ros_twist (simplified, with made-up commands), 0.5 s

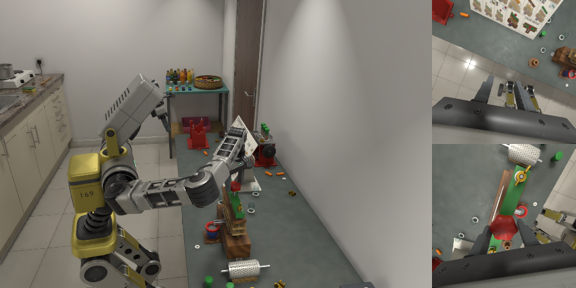R 465 -183 250, 0 0 -100, -93 -38 0, 55. L 295 270 334, 30 0 -95, 1 -100 0, 44. Base. Camera 53 -1115 911, 30 85 -43, 94 -33 2

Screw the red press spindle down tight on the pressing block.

right_twist: {linear: {x: -0.002, y: 0.000, z: -0.002}, angular: {x: 0.01, y: 0.00, z: -1.93}}
right_gripper: {position: 0.050}
left_twist: {linear: {x: 0.000, y: 0.000, z: 0.000}, angular: {x: 0.00, y: 0.00, z: 0.00}}
left_gripper: {position: 0.044}
cmd_vel: {linear: {x: 0.000, y: 0.000}, angular: {z: 0.000}}
